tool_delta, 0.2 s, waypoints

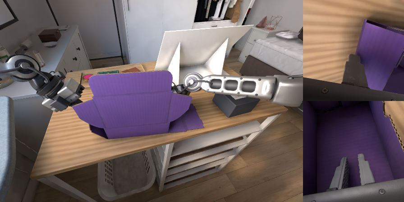R -2 401 335, -69 72 -7, -12 -1 99, 19. L -221 345 302, 50 86 6, 86 -51 9, 0. Base. Head -8 44. Camera 1240, 0 69 72, 100 0 0

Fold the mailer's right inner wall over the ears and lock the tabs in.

R489495513502500501501 L501505512490500499535 B500500500 E500500
